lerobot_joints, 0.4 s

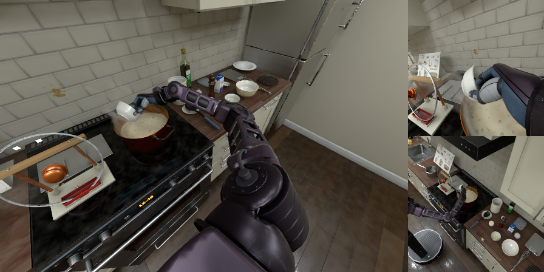R joints 48 57 -38 82 106 -42 18, 602 -244 228, 16 80 -58, 98 -8 16, 0, tips 13 35 103, 18 46 105, 3 43 104, -10 43 101, -23 43 92. Torso joints 776. Base. Camera 100 -66 580, 41 -53 -74, -79 -61 0
{"j1.pos": 48.5, "j2.pos": 57.5, "j3.pos": -38.2, "j4.pos": 82.1, "j5.pos": 105.7, "j6.pos": -41.9, "j7.pos": 17.8, "grip.pos": 0, "thumb_x.pos": 13.4, "thumb_y.pos": 34.7, "thumb_z.pos": 103.5, "index_x.pos": 17.7, "index_y.pos": 46.4, "index_z.pos": 105.4, "middle_x.pos": 3.0, "middle_y.pos": 43.0, "middle_z.pos": 104.4, "ring_x.pos": -10.3, "ring_y.pos": 43.1, "ring_z.pos": 101.1, "little_x.pos": -23.5, "little_y.pos": 42.5, "little_z.pos": 91.9, "t1.pos": 775.8, "forward.pos": 0.0, "left.pos": 0.0, "turn_left.pos": 0.0}

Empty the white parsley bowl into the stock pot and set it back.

{"j1.pos": 44.0, "j2.pos": 53.7, "j3.pos": -30.6, "j4.pos": 73.2, "j5.pos": 119.6, "j6.pos": -46.4, "j7.pos": 11.1, "grip.pos": 0, "thumb_x.pos": 10.6, "thumb_y.pos": 62.7, "thumb_z.pos": 87.5, "index_x.pos": 15.8, "index_y.pos": 24.4, "index_z.pos": 93.4, "middle_x.pos": 4.1, "middle_y.pos": 37.2, "middle_z.pos": 101.5, "ring_x.pos": -9.6, "ring_y.pos": 39.1, "ring_z.pos": 99.1, "little_x.pos": -23.3, "little_y.pos": 43.3, "little_z.pos": 91.9, "t1.pos": 775.9, "forward.pos": 0.0, "left.pos": 0.0, "turn_left.pos": 0.0}
